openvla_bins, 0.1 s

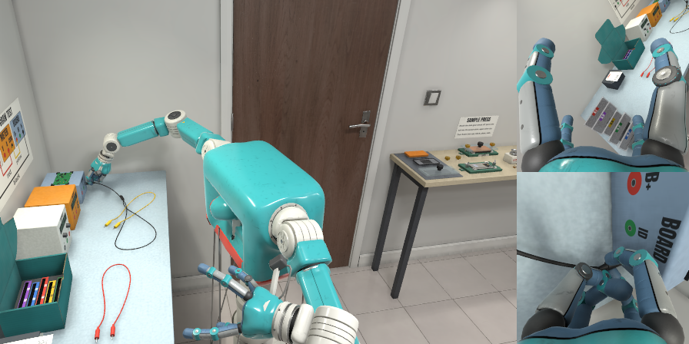R -723 49 1730, -50 80 34, -71 -60 38, 0, tips 0 18 95, 12 0 120, 0 14 120, 19 0 72. L -79 223 687, -89 -11 45, 44 -51 74, 126, tips 0 73 123, 73 0 123, 0 -73 123, -73 0 123. Base. Camera 914, 4 -89 -46

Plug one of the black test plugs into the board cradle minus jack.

128 128 128 128 128 128 1 128 128 128 128 128 128 128 128 128 128 128 128 128 128 128 128 128 128 255 128 128 128 128 128 128 128 128 128 128 128 128 128 128 128
